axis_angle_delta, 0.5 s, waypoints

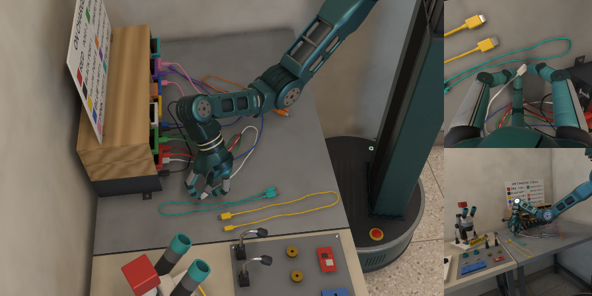R 437 421 36, 18 9 -98, 86 -49 11, 14, tips 0 -12 153, 23 13 153, -6 4 152. Base. Camera 245 1081 1058, 13 -61 -78, -99 -14 -6

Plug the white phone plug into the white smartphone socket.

position: 0.1 0.0 0.0; rotation: -0.53 0.85 0.04 0.1; gripper: 0.0; thumb: 0.0 0.5 -0.1; index: 0.0 -0.1 0.0; middle: 0.9 -0.5 -0.5
